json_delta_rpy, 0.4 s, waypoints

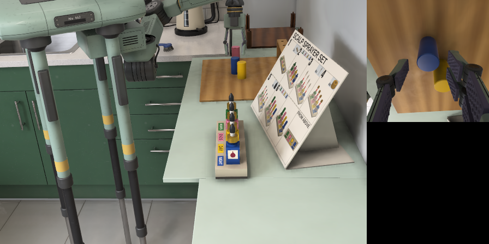R 638 18 1003, -11 -17 -98, 84 -55 0, 55. Base. Camera -245 -1577 1585, 33 83 -44, 91 -40 -7

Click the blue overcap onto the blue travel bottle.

{"arm": {"position": {"x": -5.2, "y": -9.1, "z": -49.5}, "rotation": {"roll": 0.1, "pitch": -0.1, "yaw": -0.1}}, "base": {"forward": 0.0, "left": 0.1, "turn_left": 0.0}}
